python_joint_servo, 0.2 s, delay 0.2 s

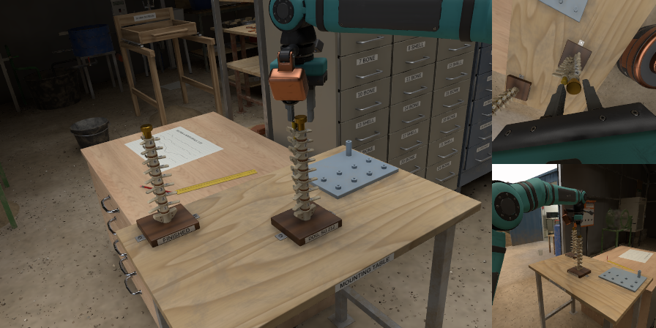R joints -1 18 70 0 92 -108, 841 17 289, 0 0 -100, -94 -33 0, 33. Camera 338 740 605, 62 -66 -43, -76 -65 -10
arm.servo_j([-0.021, 0.318, 1.214, 0.001, 1.601, -1.884])
arm.gripper.move(0.033)

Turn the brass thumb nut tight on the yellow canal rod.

arm.servo_j([-0.019, 0.319, 1.213, 0.005, 1.604, -2.838])
